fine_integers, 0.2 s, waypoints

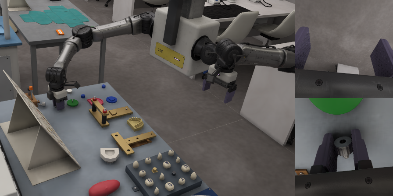R 628 -189 15, -8 0 -100, 4 100 0, 25. L 333 474 346, 0 0 -100, 0 -100 0, 94. Base. Camera 1318 1039 948, -63 -58 -52, -73 67 13
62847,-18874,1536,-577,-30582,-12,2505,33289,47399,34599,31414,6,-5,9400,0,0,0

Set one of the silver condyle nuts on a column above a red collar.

62753,-18810,2838,-308,-30768,-106,53,33285,47398,34601,31412,7,-10,9400,6,18,-1
